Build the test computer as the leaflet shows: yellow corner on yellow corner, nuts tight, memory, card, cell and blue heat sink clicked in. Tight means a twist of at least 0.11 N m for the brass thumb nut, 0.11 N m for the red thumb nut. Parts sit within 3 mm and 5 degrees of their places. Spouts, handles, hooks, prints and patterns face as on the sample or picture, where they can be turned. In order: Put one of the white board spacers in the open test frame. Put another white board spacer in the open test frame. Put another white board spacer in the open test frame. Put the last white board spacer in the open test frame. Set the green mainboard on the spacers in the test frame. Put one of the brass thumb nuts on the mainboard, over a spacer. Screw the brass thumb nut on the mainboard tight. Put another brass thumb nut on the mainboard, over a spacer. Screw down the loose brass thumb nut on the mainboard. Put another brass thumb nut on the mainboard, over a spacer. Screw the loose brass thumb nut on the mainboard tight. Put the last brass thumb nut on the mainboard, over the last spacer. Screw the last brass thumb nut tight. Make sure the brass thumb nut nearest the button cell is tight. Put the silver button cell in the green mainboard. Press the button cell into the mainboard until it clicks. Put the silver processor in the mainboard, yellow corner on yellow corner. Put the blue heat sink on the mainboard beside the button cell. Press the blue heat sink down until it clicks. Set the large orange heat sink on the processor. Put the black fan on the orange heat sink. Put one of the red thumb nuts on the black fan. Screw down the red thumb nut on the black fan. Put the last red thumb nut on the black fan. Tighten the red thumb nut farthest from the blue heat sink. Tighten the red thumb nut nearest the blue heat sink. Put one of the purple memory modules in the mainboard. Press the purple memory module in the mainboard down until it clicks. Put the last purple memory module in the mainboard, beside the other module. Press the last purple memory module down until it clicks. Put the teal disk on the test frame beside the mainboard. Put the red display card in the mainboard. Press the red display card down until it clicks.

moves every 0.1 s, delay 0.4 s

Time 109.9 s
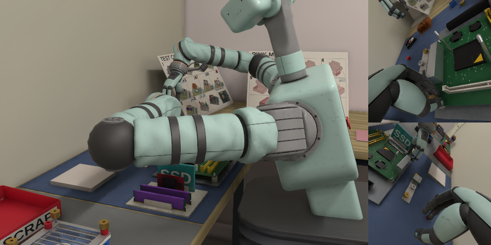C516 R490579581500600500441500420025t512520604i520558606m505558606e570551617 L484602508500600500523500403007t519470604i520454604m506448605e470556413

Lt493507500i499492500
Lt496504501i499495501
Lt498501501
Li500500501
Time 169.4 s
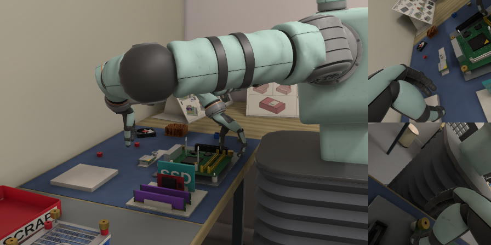C516 R534601530492600500581506441046t513510605i520568605m506568606e562554597 L465579489501600500507500400028t513481605i520440606m506441605e488523398

R499498520506498506500e509492509
R497500517
R491498498m500499499
R486499483m499497499
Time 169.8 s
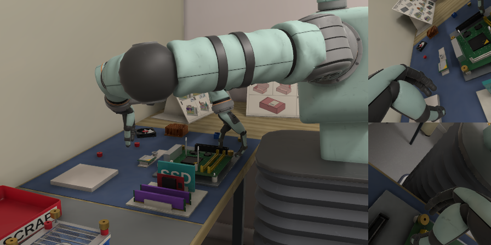C516 R533599531472595517580532450046t513510605i520568605m506568606e559551597 L465579489500600500507500400028t513481605i520440606m506441605e488522398

R484499477m498493499
R495499483m497490499
R516499495i497492500m499496500
R522498511i498493500m500500501
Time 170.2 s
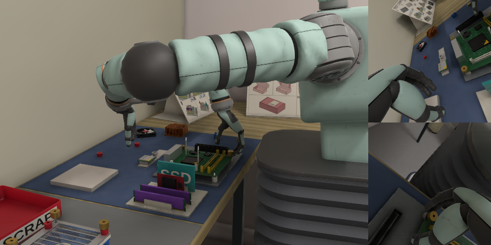C516 R529600531472594518580533451051t513510605i522574605m506573605e557551596 L465579490500600500507500400028t513481605i520440606m506441605e488522398

R509498526i500498500e523496517
R497499520m501501500
R489499499i501501500
R485499483i500501500m500498499
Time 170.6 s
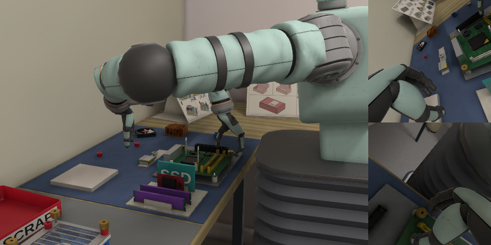C516 R533599530471594518580534451045t513510605i520568605m505567605e557551596 L464580489501600500507500400028t513481605i520440606m506441605e488522398

R483499477
R494499483m498491499
R516499495i497492500m499497500
R523499511i499493500
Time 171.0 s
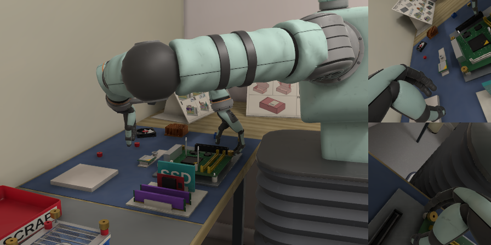C516 R529599531472594518581533451050t513510605i522573605m506573605e557551596 L465579489500600500507500400028t513481605i520440606m506441605e488522398

R510499526i500498500
R496499520m500501500e513497509
R489499499i500501500e494503495
R485499482e480505486
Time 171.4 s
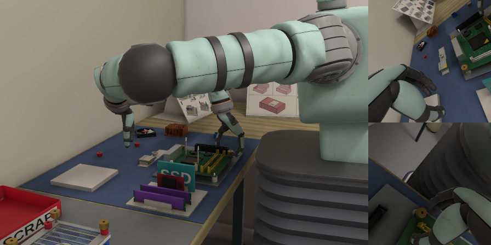C516 R533600530472594518580534451045t513510605i520568605m505567605e557551596 L464580489501600500507500400028t513481605i520440606m506441605e488522398

R483499476m499495500e476505482
R494498483m499492500e487504489
R516499496i498492500m500497500
R523499511i499494500m500499500
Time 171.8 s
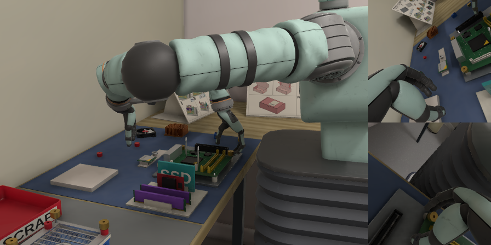C516 R530600532472594518580533451049t513510605i521569605m506575605e557551596 L465579490500600500507500400028t513481605i520440606m506441605e488522398

R510498525i500498500m500501500
R496499520i500501500
R489499499i500501500
R485499483
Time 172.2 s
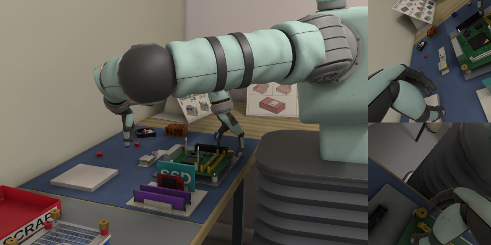C516 R533600532471594518580534451045t513510605i520567605m505567605e557551596 L465579489501600500507500400028t513481605i520440606m506441605e488522398

R483499477m499495500
R494499483m498491499
R516499496i497492500m499497500e507505502
R523499511i499493500m500499500e520502512
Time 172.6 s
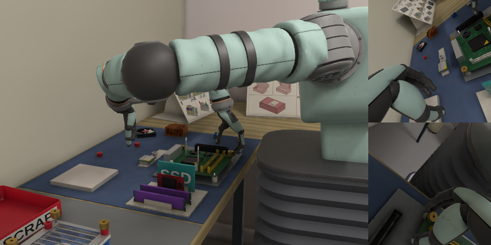C516 R530600532472594518580533451050t513510605i521570605m507575606e557550596 L465579490500600500507500400028t513481605i520440606m506441605e488522398

R510498525i500498500m500501500e523495517
R496498520i501500500
R489499499
R485499483i500501500
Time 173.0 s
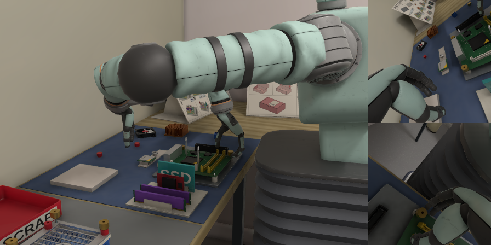C516 R533600530472594518580534451045t513510605i520568605m505568605e557551596 L464580489501600500507500400028t513481605i520440606m506441605e488522398

R483499476m499494500
R495499482m499492500
R516499496m500497500
R525499504i498494500m500499500
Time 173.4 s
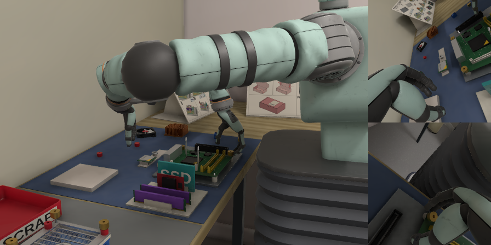C516 R530599532472594518580533451049t513510605i521569605m506575605e557550596 L465579489500600500507500400028t513481605i520440606m506441605e488522398

R515499503i500499500m500501500
hold
R501499499
hold
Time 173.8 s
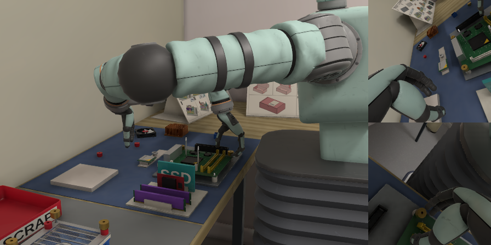C516 R533600529471594518580534451045t513510605i520568605m505567605e556551595 L464580489501600500507500400028t513481605i520440606m506441605e488522398

hold
R497499515
R493499526
R490498511e503499502
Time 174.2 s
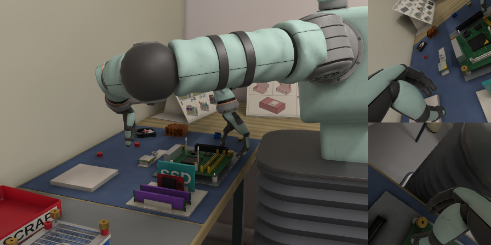C516 R535600529472594518580534451045t513510605i520568605m505568605e557551596 L465579489501600500507500400028t513481605i520440606m506441605e488522398

R487498490
R485499479m499496500
R486499478m498491499
R504499488
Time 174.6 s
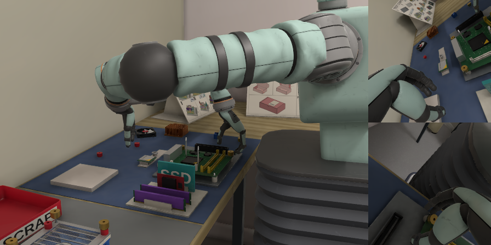C516 R532600535472594518580533450047t513510605i520568605m506572605e560550598 L465579489500600500507500400028t513481605i520440606m506441605e488522398

R523499503i498492500m500499500
R518499519i499497500
R502499527i500499500
R492499510i500501500
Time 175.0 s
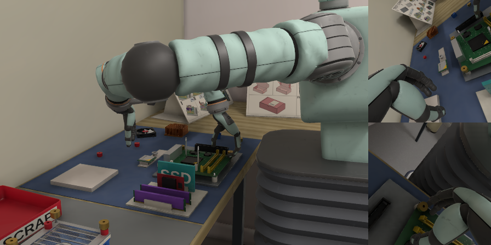C516 R529600528472594518580533451046t513510605i521570605m505567605e554551593 L464580489501600500507500400028t513481605i520440606m506441605e488522399

R487499489e486506489
R484498478
R486499478m498492499
R505499489i498494500
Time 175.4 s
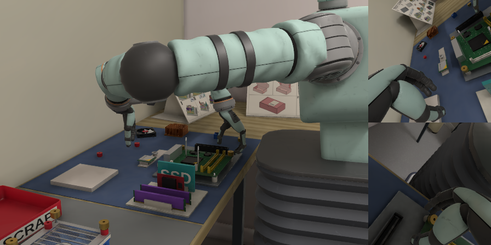C516 R532600534472594518580533451048t513510605i520568605m507573606e560549598 L465579490500600500507500400028t513481605i520440606m506441605e488522398

R523499503i498492500m500499500
R518498519i499497500
R502498526i500499500
R491499510i500501500
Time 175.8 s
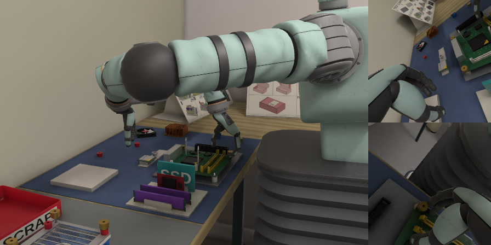C516 R529600528472594518580534451046t513510605i520570605m505568605e554551594 L464580489501600500507500400028t513481605i520440606m506441605e488522398

R487499489
R484499479
R486499478m498492499e481508483
R505499488
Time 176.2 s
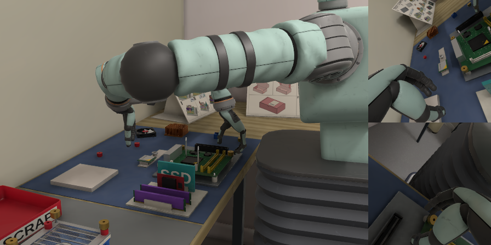C516 R532600535472594518580533450047t513510605i520567605m506571605e560549598 L465579489500600500507500400028t513481605i520440606m506441605e488522398

R523499503i499492501m500499500
R518499519i500498500
R502499527
R492498510
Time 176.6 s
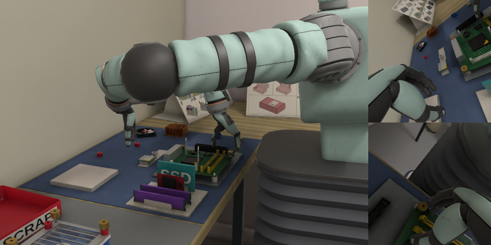C516 R529600528472594518580534451046t513510605i520570605m505568605e554551593 L464580489501600500507500400028t513481605i520440606m506441605e488522398

R487499489
R484499478
R486499477m497492499
R504499489e497506494
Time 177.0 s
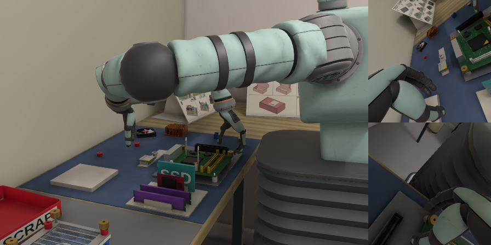C516 R532600535472594518580533451048t513510605i520568605m507573606e560549599 L465579490500600500507500400028t513481605i520440606m506441605e488522398

R523499503i498493500m500499500
R518498519i500498500
R502498527
R492499510
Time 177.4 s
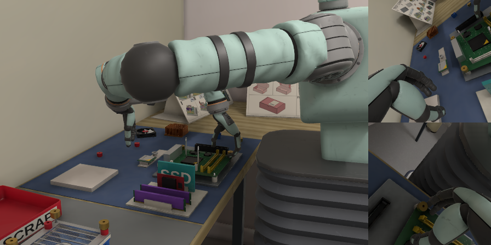C516 R531600528472594518580534451045t513510605i520569605m505567605e554551594 L464580489501600500507500400028t513481605i520440606m506441605e488522398

R487499489
R484499478
R486499477m497492499
R504499489i497495500
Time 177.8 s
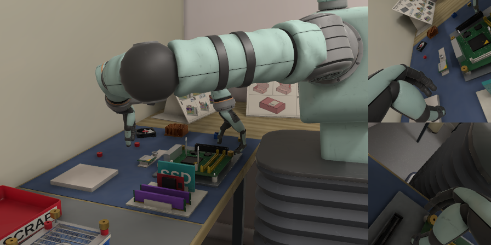C516 R532600535472594518580533451047t513510605i520568605m507573605e560549598 L465579490500600500507500400028t513481605i520440606m506441605e488522398

R523499503i498493500m500499500e515504508
R518498519i499497500e523500515
R502499527i500499500
R492499510i500501500
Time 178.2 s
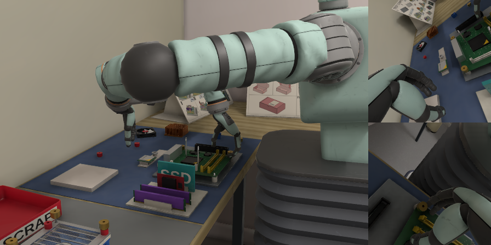C516 R529600528472594518580534451046t513510605i520570605m505568605e553550594 L464580489501600500507500400028t513481605i520440606m506441605e488522398

R487499489
R484499478
R486499477m497493500
R504498489i498494501m499494500
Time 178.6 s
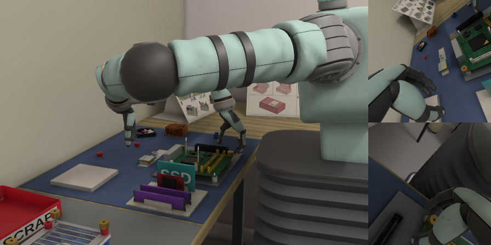C516 R532600534472594518580533451047t513510605i520568605m507573605e560550598 L465579490500600500507500400028t513481605i520440606m506441605e488522398

R524499501i499493501m500499500
R522499504i500498500
R510498502
hold
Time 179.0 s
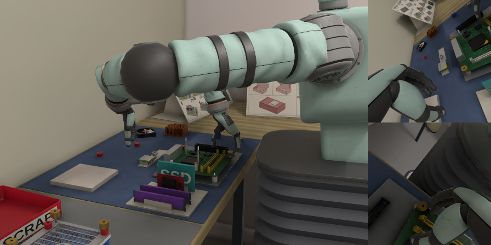C516 R531600528472594518580534451045t513510605i520569606m505567605e553551594 L464580489501600500507500400028t513481605i520440606m506441605e488522398

Ri500501500
hold
hold
R497499515
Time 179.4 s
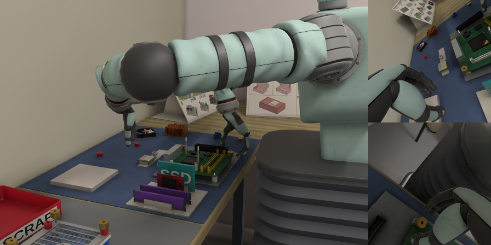C516 R535599529471594518580534450045t513510605i520568605m506568605e556551596 L465579489500600500507500400028t513481605i520440606m506441605e488522398

R492499526
R490500511e504500502
R487499490
R484499479
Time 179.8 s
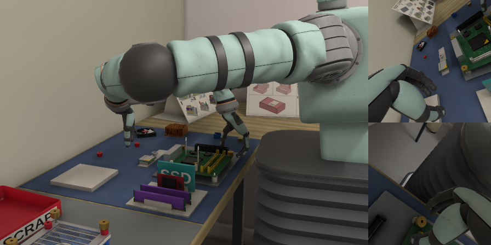C516 R533600533472594518580534450046t513510605i520568605m506568605e558550597 L465579489501600500507500400028t513481605i520440606m506441605e488522398

R486499478m497491500
R504499489i497494500m498493499
R523499503i498491500m500498500
R519499519i499495500m500501500
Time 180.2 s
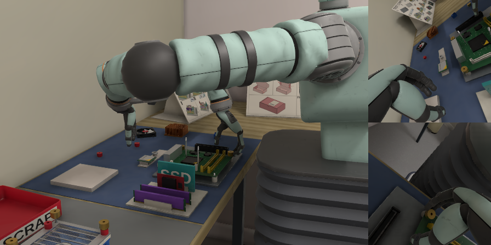C516 R529600530472594518581533451050t513510605i522576605m506571606e555550595 L465579489500600500507500400028t513481605i520440606m506441605e488522398

R502499526i500499500
R492499510m500501500
R486499489i501502500e486506489
R484499479
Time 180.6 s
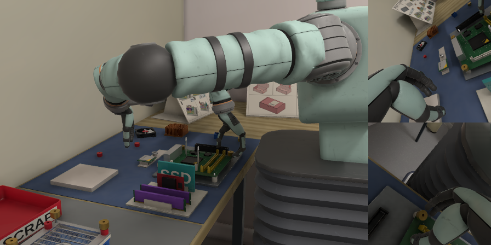C516 R533600532471594518580534451044t513510605i520567605m505567605e558550597 L464579489501600500507500400028t513481605i520440606m506441605e488522398

R486499478i500501500m498491499
R504499488i497494500m499494499
R523499503i497491500m500499500
R518498519i499496500
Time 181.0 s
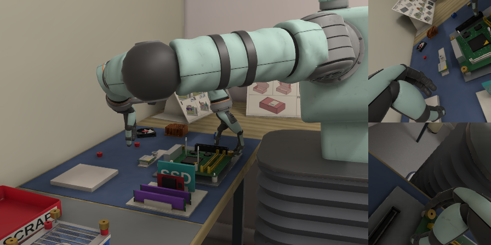C516 R529600531472594518581533451050t513510605i523573605m506572606e555550595 L465579489500600500507500400028t513481605i520440606m506441605e488522398

R502498526i500499500
R492499510i500501500
R486499489
R483499479i500501500e479508482
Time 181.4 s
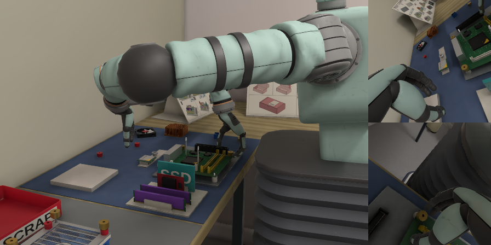C516 R533600533471594518580534451045t513510605i519567605m505568605e558550597 L465579489501600500507500400028t513481605i520440606m506441605e488522398

R486499478m498491499
R504499488
R523499503i498492500m500499500
R518499519i500498500
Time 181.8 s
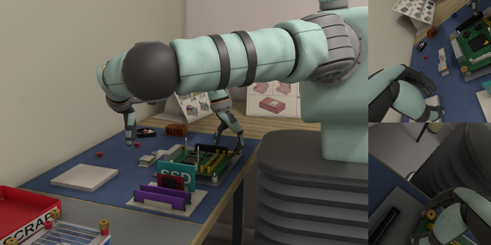C516 R529600530472594518581533451050t513510605i522575605m506570605e555550595 L465579489500600500507500400028t513481605i520440606m506441605e488522398

R502499526
R492499510
R487499490
R484499479
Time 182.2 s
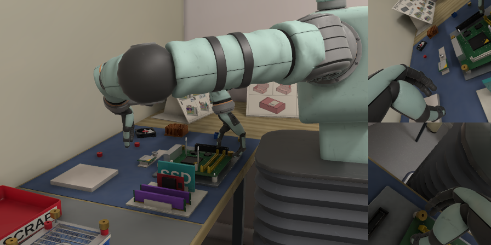C516 R533600532471594518580534451045t513510605i519568605m505568605e558550597 L465579489501600500507500400028t513481605i520440606m506441605e488522398

R486499478m498491500
R504499488m499493499
R522499503i498492500m500498500e514504508
R518498519m500501500e523500515
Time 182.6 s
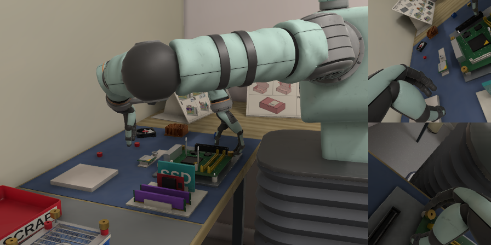C516 R529600531472594518581533451051t513510605i522574605m506573606e555550595 L465579489500600500507500400028t513481605i520440606m506441605e488522398

R502498526i500499500
R492499510i500501500
R487500489
R484499478
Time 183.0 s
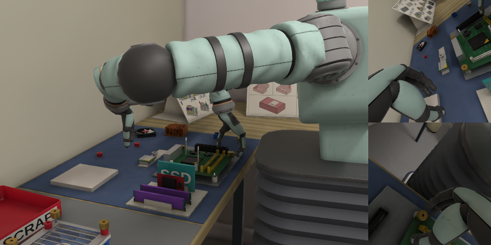C516 R533600533471594518580534451045t513510605i520567605m505568605e558550597 L465579489501600500507500400028t513481605i520440606m506441605e488522398

R486499477m497492499
R504499488i497495500m499493499
R522499502i498492500m500498500
R518498519m500500501
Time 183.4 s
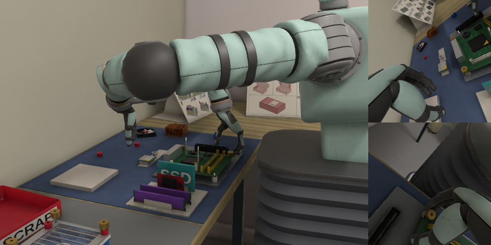C516 R529600531472594518581533451050t513510605i523573605m506573606e555550595 L465579490500600500507500400028t513481605i520440606m506441605e488522398

R503498527i500499500
R492499510m500501500
R486499489e486506489
R483499479i500501500
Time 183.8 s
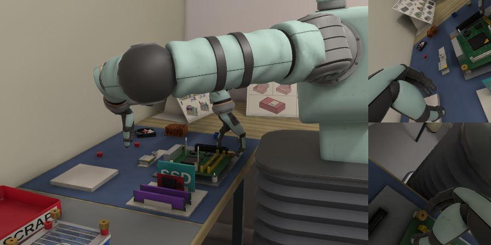C516 R533600532471594518580534451045t513510605i520568605m505567605e558550597 L465579489501600500507500400028t513481605i520440606m506441605e488522398

R486499477m498491499
R504499486i496497500m499490499
R522499499i496492501m500497500
R521498503i499497500m500501500
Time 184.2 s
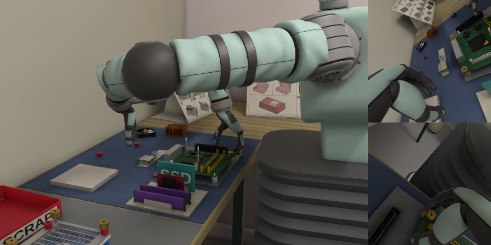C516 R529600530472594518581533451051t513510605i524575605m506572605e555550595 L465579490500600500506500400028t513481605i520440606m506441605e488522398

hold
hold
R500499500i501501500
hold
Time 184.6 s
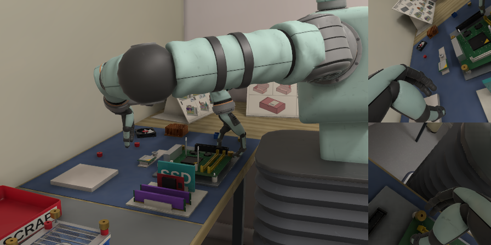C516 R534600529471594518580534451045t513510605i519568605m505567605e556551595 L465579489501600500507500400028t513481605i520440606m506441605e488522398

hold
R497499515
R494499527
R491499512
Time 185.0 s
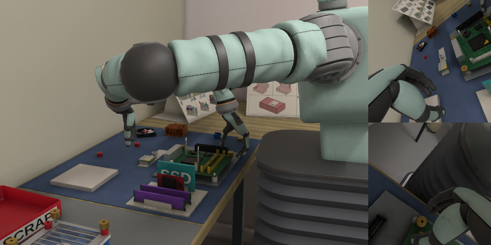C516 R534600529472594518580534451045t513510605i520568605m505568605e556551596 L465579489501600500507500400028t513481605i520440606m506441605e488522398

R487499490
R485499478m499496500e479508482
R486499477m498491500
R504498487m498490500
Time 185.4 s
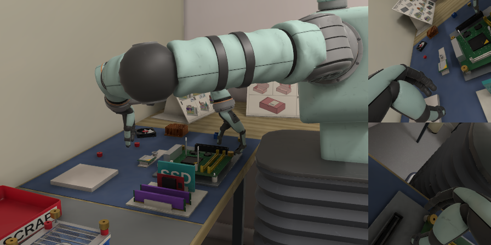C516 R531600535472594518580533451048t513510605i520568605m507574605e559548599 L465579490500600500507500400028t513481605i520440606m506441605e488522398

R522499502i496491500m499497500
R518499519500501501500i498496500m500501500
R502498527i499499500
R492499511
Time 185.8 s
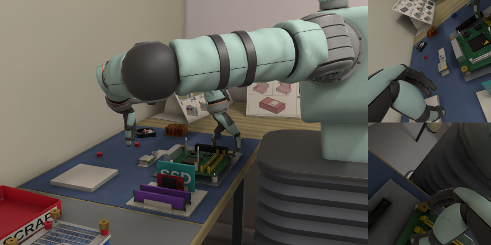C516 R529600528472594518580534451047t513510605i521571605m505568605e553551594 L465580489501600500507500400028t513481605i520440606m506441605e488522399

R487499489i501501500
R484499478m499497500
R486499477m497492500e480508483
R504499487m498490499e496507494
